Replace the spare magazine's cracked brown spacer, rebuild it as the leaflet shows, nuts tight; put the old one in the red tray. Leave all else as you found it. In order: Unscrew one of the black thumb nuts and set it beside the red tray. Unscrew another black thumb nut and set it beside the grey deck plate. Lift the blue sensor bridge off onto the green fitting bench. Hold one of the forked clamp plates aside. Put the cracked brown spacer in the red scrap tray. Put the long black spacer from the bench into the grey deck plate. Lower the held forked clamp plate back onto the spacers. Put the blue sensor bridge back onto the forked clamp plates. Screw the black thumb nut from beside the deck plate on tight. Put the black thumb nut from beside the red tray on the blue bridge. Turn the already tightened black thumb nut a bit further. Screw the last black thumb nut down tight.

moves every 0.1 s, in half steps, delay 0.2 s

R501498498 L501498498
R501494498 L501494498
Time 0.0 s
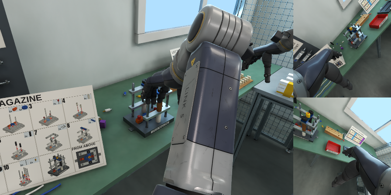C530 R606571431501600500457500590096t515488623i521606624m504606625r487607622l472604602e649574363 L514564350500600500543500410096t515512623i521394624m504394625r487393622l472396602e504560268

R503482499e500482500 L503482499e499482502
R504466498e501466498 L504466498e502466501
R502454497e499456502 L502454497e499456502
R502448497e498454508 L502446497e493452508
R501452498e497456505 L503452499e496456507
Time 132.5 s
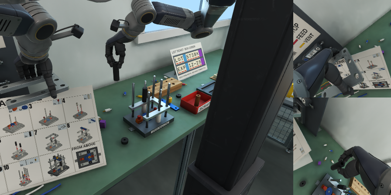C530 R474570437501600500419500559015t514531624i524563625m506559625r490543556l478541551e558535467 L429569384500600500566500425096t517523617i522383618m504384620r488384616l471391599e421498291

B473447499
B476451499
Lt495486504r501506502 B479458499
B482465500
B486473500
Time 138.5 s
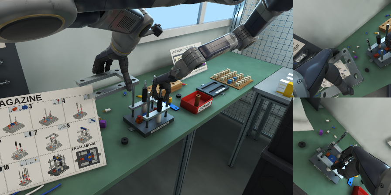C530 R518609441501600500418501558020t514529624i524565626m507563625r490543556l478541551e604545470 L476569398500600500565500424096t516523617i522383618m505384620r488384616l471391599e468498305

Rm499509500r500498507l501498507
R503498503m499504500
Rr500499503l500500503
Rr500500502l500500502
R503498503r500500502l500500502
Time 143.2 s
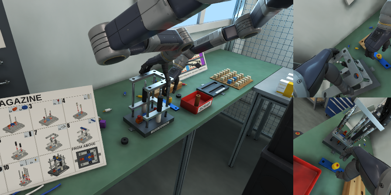C530 R535628486500600500427500432044t515517624i524577626m506576625r490541566l479539559e610535479 L512593454497600500568502427096t517523617i522383618m505384620r488384617l471391599e476534380

Lt495486504r501507503
hold
hold
R500498494
R499498493 L499496496
hold
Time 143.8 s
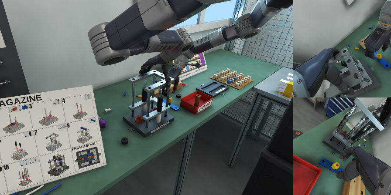C530 R535628486500600500427500432044t515517624i524577626m506576625r490541566l479539559e610535479 L512593454497600501568502426096t516523617i522383618m505384620r488384617l471391599e475534380

hold
R501498496
hold
L500498497
L501502496
L503504492499502501500
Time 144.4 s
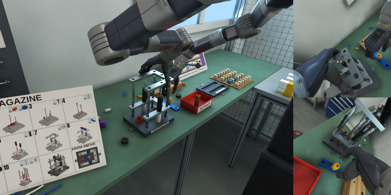C530 R535628486500600500427500432044t515517624i524577626m506576625r490541566l479539559e610535479 L512593454497600501568503426096t516523617i522383618m505384620r488384617l471391599e475534379

L503506492
L503508494499500501500
L500508497
L500508497
L500508497t494486504r500508503
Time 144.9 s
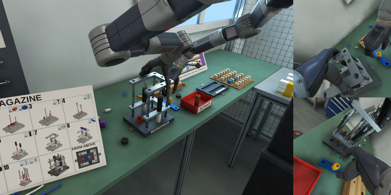C530 R535628485500600500427500432044t515517624i524577626m506576625r490541566l479539559e610535479 L513595453496600500567502426096t516523617i522383618m505384620r489384617l471391599e476535379

L501508496
L501508496
L500508497
L500508497
L500508497e500496503
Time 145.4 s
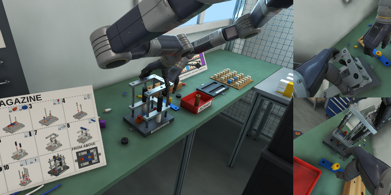C530 R535628485500600500427500432044t515517624i524577626m506576625r490541566l479539559e610535479 L513598453496600499567502426096t515523617i522383618m505384620r488384617l471391599e477536379

L500508497
L501506499
L501508499
L500508497
L501508496
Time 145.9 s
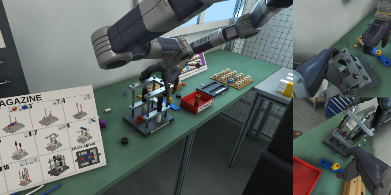C530 R535628485500600500427500432044t515517624i524577626m506576625r490541566l479539559e610535479 L513601453496600499567502426096t515523617i522383618m505384620r488384617l471391599e477536379

L500508497
L500508497
L500508497
L500508497
L501508499
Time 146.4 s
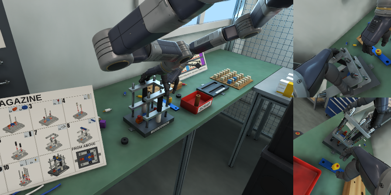C530 R535628485500600500427500432044t515517624i524577626m506576625r490541566l479539559e610535479 L512604453496600499567502426096t515523617i522383618m505384620r488384617l471391599e478537378

L501506496
L501506496
L500504497
hold
hold
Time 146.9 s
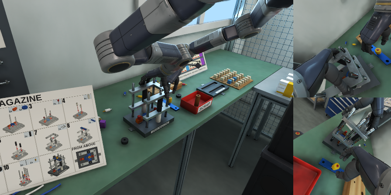C530 R535628485500600500427500432044t515517624i524577626m506576625r490541566l479539559e610535479 L513607453496600500567502426096t515523617i522383618m505384620r488384617l471391599e479538378

R501512499 Lt498493503i500511504m500505501r500504501
R501526499 Lt501500500i500500501m500500501r500500501
R503534497500498500500 Lt499501499i500499499m500498499r500499499l500499499
R501538499 Lt500502498i500498498m500498498r500498498l500497498
R501542499 Lt500504497i500498497m500497496r500497497l500496496
